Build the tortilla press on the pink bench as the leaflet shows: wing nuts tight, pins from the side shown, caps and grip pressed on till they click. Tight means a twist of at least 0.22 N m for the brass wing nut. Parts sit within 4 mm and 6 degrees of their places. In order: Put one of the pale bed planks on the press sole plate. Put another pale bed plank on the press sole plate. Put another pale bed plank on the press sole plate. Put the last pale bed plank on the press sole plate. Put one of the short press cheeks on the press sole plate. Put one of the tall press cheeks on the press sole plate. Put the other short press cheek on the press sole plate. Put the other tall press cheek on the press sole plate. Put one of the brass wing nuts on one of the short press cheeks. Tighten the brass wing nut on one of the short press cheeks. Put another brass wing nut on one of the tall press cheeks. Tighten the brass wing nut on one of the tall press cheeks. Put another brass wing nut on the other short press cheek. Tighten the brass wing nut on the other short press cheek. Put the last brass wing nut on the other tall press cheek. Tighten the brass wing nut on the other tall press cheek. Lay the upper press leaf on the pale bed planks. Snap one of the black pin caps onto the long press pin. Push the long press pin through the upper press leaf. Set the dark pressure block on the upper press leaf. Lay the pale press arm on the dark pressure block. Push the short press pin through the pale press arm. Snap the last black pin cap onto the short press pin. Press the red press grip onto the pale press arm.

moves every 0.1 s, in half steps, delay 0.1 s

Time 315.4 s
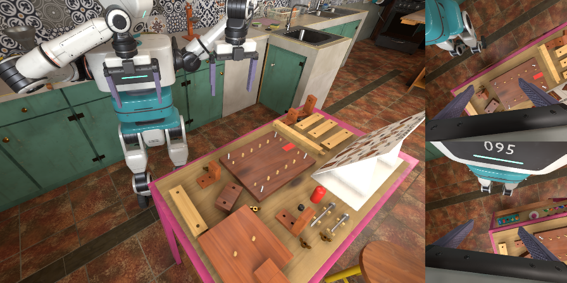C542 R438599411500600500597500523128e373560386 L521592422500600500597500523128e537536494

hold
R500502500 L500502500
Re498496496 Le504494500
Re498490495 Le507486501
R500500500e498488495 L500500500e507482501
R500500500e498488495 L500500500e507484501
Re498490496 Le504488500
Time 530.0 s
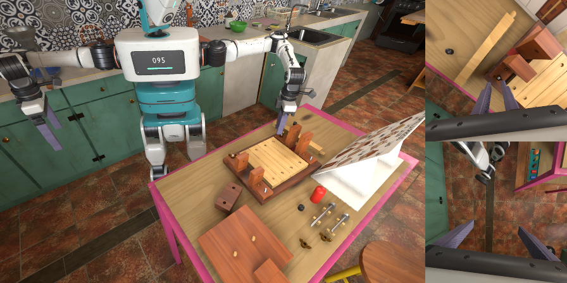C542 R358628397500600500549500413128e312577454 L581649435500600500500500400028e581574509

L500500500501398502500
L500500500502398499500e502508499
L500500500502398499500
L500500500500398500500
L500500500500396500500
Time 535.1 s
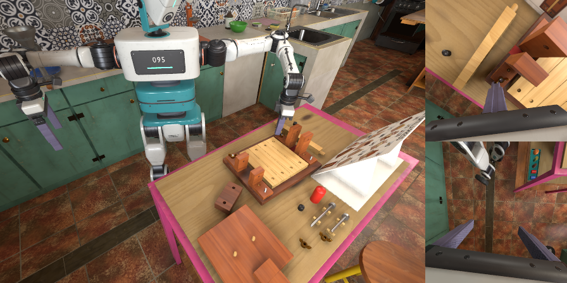C542 R358628397500600500549500413128e312576454 L582655436500600502480502402000e581573509

L499500494498554501500e500504500
L499500498498540501500
L500500500498524501500
L500500500500518500500
L502500499500518500500
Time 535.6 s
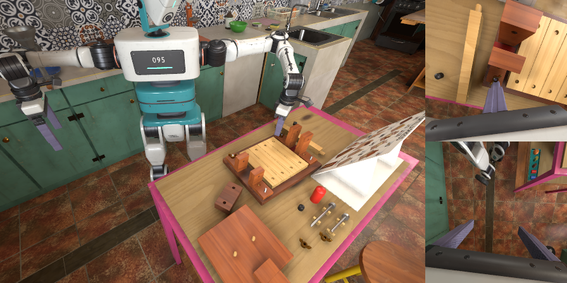C542 R358628397500600500549500413128e312576454 L581655435499600500443500418000e582574508

L502500499500518500500
L502500499500520500500
L502500499499534498500
L501500497497548499500
L501500497498554501500
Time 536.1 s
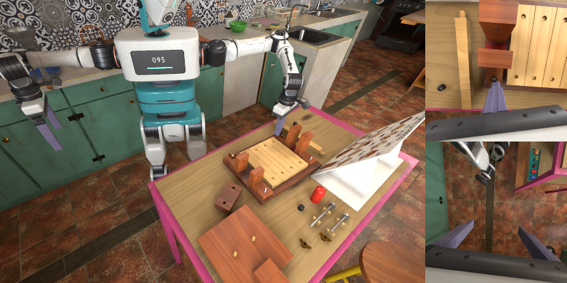C542 R358628397500600500549500413128e312576454 L581655435500600500425500433000e582574508

L502500499500550500500e501506497
L502500499500530500500
L499500498500510500500
hold
L499500498
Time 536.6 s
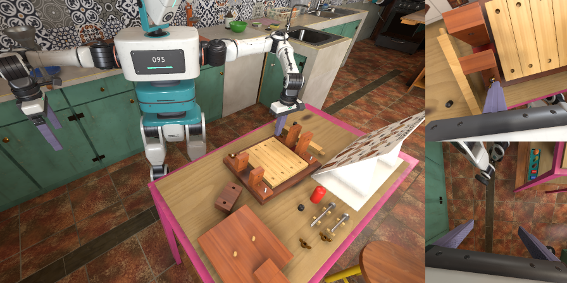C542 R358628397500600500549500413128e312576454 L581655435500600500409500458000e582574509

L499500498498500501528
hold
hold
hold
hold
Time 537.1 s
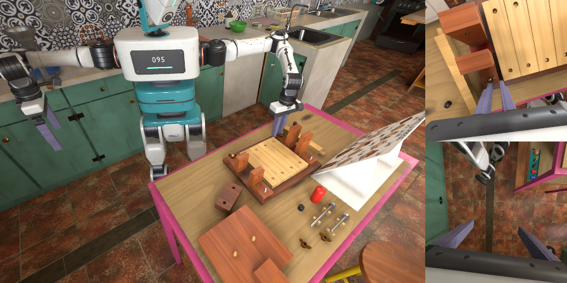C542 R358628397500600500549500413128e312576454 L580655435499600500409499459027e581574509

hold
L504498498
L502490499
L502480499
L500476500
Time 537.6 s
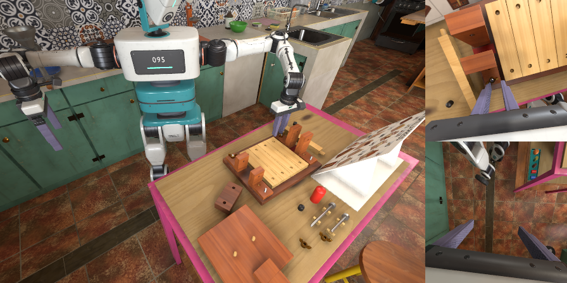C542 R358628397500600500549500413128e312576454 L581653435499600500409499458028e581574509

L498478501500492500500
L500486500502456499500
L500496500502418499500
L500500500500400500500
L500500500500398500500e500504500
